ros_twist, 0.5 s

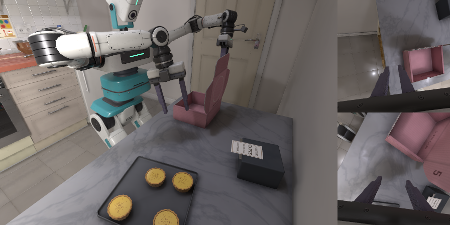R 495 -152 931, 24 7 -97, 86 44 25, 74. L 510 276 985, 11 -26 -96, 6 -96 27, 27. Base. Camera 811 -626 1242, -52 70 -50, 81 59 -1

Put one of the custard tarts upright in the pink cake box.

right_twist: {linear: {x: 0.061, y: -0.205, z: -0.045}, angular: {x: 0.72, y: 0.06, z: -1.42}}
right_gripper: {position: 0.074}
left_twist: {linear: {x: 0.000, y: 0.003, z: 0.002}, angular: {x: 0.01, y: 0.01, z: 0.00}}
left_gripper: {position: 0.027}
cmd_vel: {linear: {x: 0.000, y: 0.000}, angular: {z: 0.000}}
